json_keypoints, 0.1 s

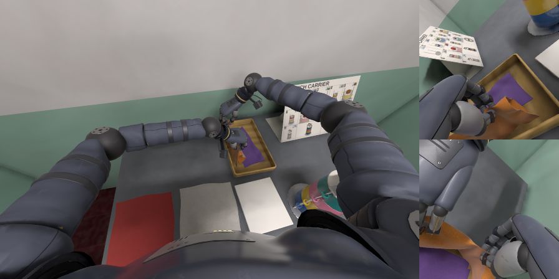R 582 -178 129, 1 -10 -100, -7 99 -10, 0, tips 16 41 123, 20 55 125, 4 55 125, -12 49 122, -28 51 109. L 443 -190 105, 7 -12 -99, -7 99 -13, 0, tips 15 -46 122, 21 -58 125, 4 -57 124, -12 -55 122, -28 -57 109. Base. Head -9 54. Camera 122 -11 657, 58 -9 -81, -15 -99 0
{"right": {"points": [581.6, -166.2, 248.5, 583.1, -188.0, 130.1, 581.6, -168.2, 128.1], "thumb": [16.2, 41.2, 122.7], "index": [20.2, 54.9, 125.1], "middle": [4.2, 54.7, 124.8], "ring": [-12.4, 49.2, 121.8], "little": [-28.0, 51.5, 109.2]}, "left": {"points": [435.1, -175.6, 223.6, 442.8, -180.2, 103.5, 444.2, -200.0, 106.0], "thumb": [14.9, -46.5, 121.6], "index": [21.0, -58.2, 124.8], "middle": [4.1, -57.3, 123.9], "ring": [-12.5, -54.6, 121.5], "little": [-28.0, -56.7, 108.8]}, "base": [0.0, 0.0, 0.000], "head": [-0.150, 0.950]}

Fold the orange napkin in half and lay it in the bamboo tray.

{"right": {"points": [581.6, -166.4, 248.2, 583.1, -188.2, 129.8, 581.7, -168.3, 127.8], "thumb": [16.4, 52.4, 118.5], "index": [20.4, 47.0, 121.7], "middle": [4.4, 50.6, 122.9], "ring": [-12.4, 49.1, 121.8], "little": [-27.9, 51.4, 109.3]}, "left": {"points": [435.0, -175.8, 223.6, 442.7, -180.5, 103.5, 444.0, -200.2, 106.0], "thumb": [16.9, -54.3, 118.0], "index": [20.6, -50.8, 122.2], "middle": [4.2, -56.2, 123.5], "ring": [-12.5, -55.0, 121.5], "little": [-27.9, -57.1, 108.9]}, "head": [-0.150, 0.947]}
